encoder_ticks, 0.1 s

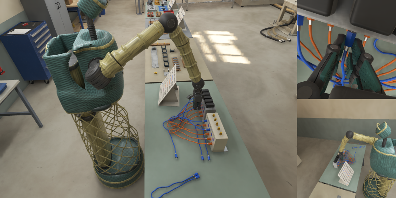R joints 122 -16 -5 101 34 -20 -16, 750 -142 113, 7 -1 -100, -8 -100 1, 15. Torso joints 835. Base. Camera 307 -1196 1141, 4 76 -65, 99 -10 -5
3437,1869,1990,3193,2435,1817,1866,15,835,0,0,2048

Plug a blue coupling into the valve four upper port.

3433,1868,1986,3184,2433,1811,1868,0,835,0,0,2048
